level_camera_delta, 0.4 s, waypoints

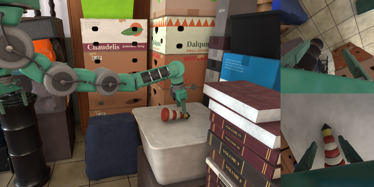R 234 411 935, 23 96 16, 18 12 -98, 66. L -661 377 876, 9 100 -1, -49 4 -87, 104. Base. Camera 1119, 0 32 95, 100 0 0

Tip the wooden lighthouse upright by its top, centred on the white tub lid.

R503547503500500500485 L500500500 B500500500
